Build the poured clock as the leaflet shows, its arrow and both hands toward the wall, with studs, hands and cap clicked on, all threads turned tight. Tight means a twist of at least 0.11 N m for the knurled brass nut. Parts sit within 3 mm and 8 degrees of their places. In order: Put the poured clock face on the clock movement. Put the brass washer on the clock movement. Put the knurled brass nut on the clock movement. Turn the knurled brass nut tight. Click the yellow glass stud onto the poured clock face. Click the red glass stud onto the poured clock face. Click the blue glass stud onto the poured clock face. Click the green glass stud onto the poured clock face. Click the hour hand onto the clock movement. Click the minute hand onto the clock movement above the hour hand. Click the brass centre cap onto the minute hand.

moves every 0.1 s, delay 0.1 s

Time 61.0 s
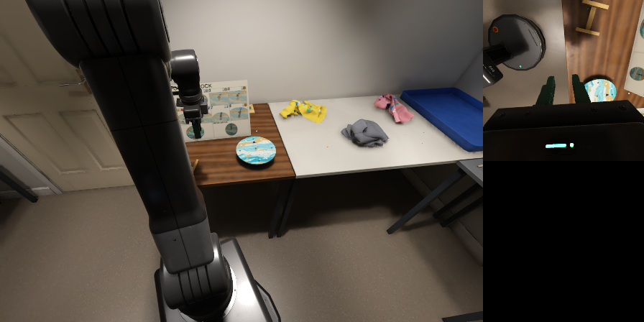C547 R464616393500600500488500599030e470510314

hold
hold
hold
B500501499
B503504497
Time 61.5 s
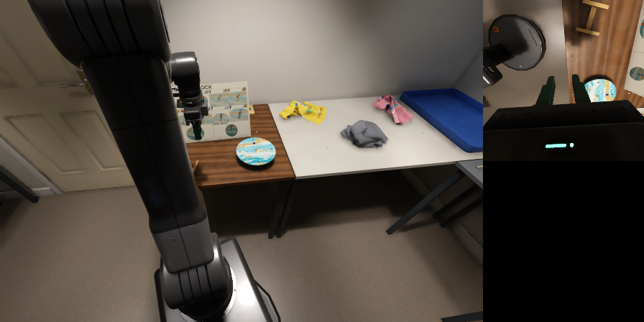C547 R464616393500600500488500599030e470510314

B506508494
B510514490
B513519485
B517524481
B521528478
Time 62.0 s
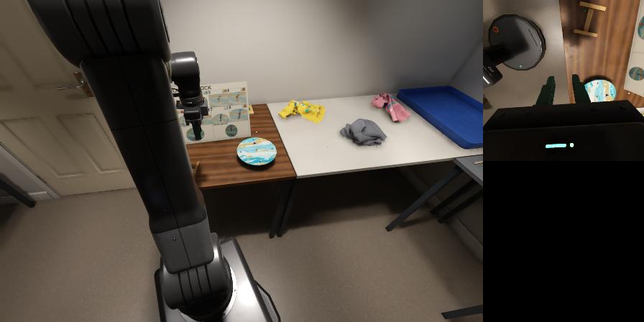C547 R464616393500600500488500599030e468510314

B524533474
B527537471
B530541468
B533545465
B535548462
